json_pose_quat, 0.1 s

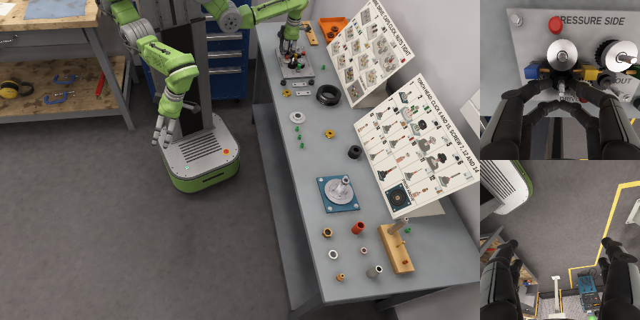R 411 -224 965, -11 -36 -93, 89 -45 6, 126, tips 18 -74 147, 18 74 147, -18 74 147, -18 -74 147. L 116 466 841, -3 -6 -100, 94 -35 0, 23, tips 19 19 146, 18 -19 146, -18 -6 141, -18 6 141. Base. Camera 1103 -309 1761, -48 27 -83, 45 89 2
{"right": {"position": [0.411, -0.224, 0.965], "rotation": [0.125, 0.839, 0.510, -0.143], "gripper": 0.126, "thumb": [0.018, -0.074, 0.147], "index": [0.018, 0.074, 0.147], "middle": [-0.018, 0.074, 0.147], "ring": [-0.018, -0.074, 0.147]}, "left": {"position": [0.116, 0.466, 0.841], "rotation": [0.019, 0.821, 0.570, -0.029], "gripper": 0.023, "thumb": [0.019, 0.019, 0.146], "index": [0.018, -0.019, 0.146], "middle": [-0.018, -0.006, 0.141], "ring": [-0.018, 0.006, 0.141]}, "base": [0.000, 0.000, 0.000]}

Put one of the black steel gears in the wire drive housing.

{"left": {"position": [0.116, 0.465, 0.837], "gripper": 0.008, "thumb": [0.018, 0.005, 0.141], "index": [0.018, 0.002, 0.137], "middle": [-0.018, 0.000, 0.138], "ring": [-0.018, -0.001, 0.138]}}
